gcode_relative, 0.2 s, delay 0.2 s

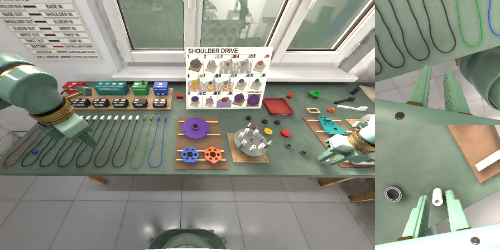R 413 -547 27, -1 1 -100, -38 -93 0, 26. L 416 304 158, 0 0 -100, -52 -85 0, 20. Base. Head 0 51. Camera 212 0 495, 63 0 -78, 0 -100 0

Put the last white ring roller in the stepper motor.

T1 G91 G1 X0.1 Y0.1 Z-0.4 A-0.2 B-0.2 C0.0 S11.2
